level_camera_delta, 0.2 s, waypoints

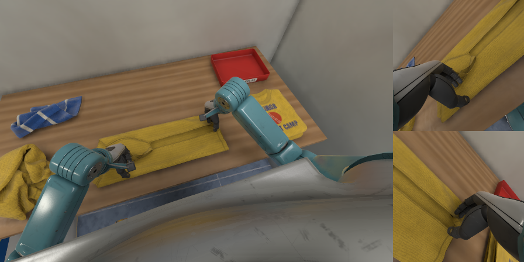R 63 532 320, 8 96 -26, -30 27 92, 37, tips 15 21 124, 21 72 126, 4 73 125. L -232 526 145, 7 96 -26, 25 -27 -93, 37, tips 16 -21 124, 21 -72 125, 4 -72 125. Base. Head -18 61. Camera 565, 0 88 48, 100 0 0

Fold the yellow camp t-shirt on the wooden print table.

R502500491501500500500t500500500i500500500m500500500 L503500491501500500501t500500500i500500500m500500500 B500500500
